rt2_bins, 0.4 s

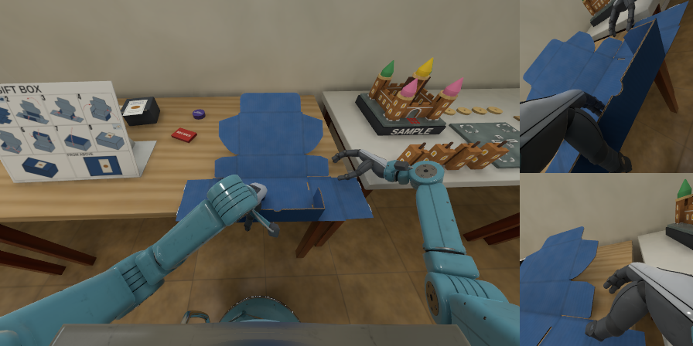R 560 -272 832, 4 83 -55, 100 -5 0, 68, tips 15 5 124, 21 88 125, 4 88 125. L 399 16 822, -7 9 -99, -94 34 10, 92, tips 16 5 123, 21 -104 124, 4 -100 126. Base. Head 0 52. Camera 163 0 1299, 62 0 -78, 0 -100 0

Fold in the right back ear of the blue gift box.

0 130 156 125 139 128 139 75 128 128 128 128 128 128 128 128 128 128 128 129 128 128 128 0 128 128 128 128 128 128 129 126 127 128 128 128 128 128
